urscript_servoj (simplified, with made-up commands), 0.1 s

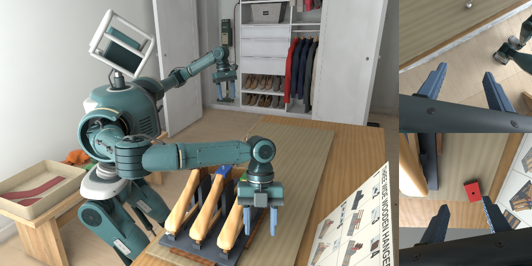R joints 109 54 -112 76 -92 91 -70, 530 -439 132, 1 -25 -97, 100 1 1, 53. L joints 81 78 -53 103 104 -106 149, 402 386 233, 13 -22 -97, -87 -50 0, 58. Torso joints 346. Base. Camera 493 -1076 678, -15 91 -40, 99 14 -6
right: servoj([1.8992, 0.9462, -1.9532, 1.3319, -1.6007, 1.5811, -1.2294])
right: rq_move(133)
left: servoj([1.4127, 1.3646, -0.9177, 1.8059, 1.8084, -1.8445, 2.5998])
left: rq_move(120)
set_torso([0.346])
set_base([0.000, 0.000, 0.0000])

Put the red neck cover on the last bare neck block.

right: servoj([1.8172, 0.9211, -1.9915, 1.2632, -1.6911, 1.4848, -1.2967])
